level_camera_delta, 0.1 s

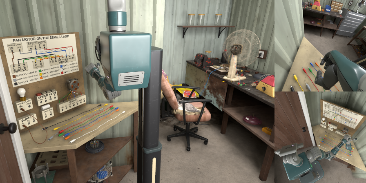R -241 531 1457, -6 92 38, 98 12 -15, 10, tips 17 29 106, 17 65 108, 7 44 74, -10 40 66, -22 39 59. Base. Camera 1520, 0 35 94, 100 0 0

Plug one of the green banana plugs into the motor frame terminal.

R515502513502525492499t499500500i500500500m500500500r500500500l500500500 B500500500
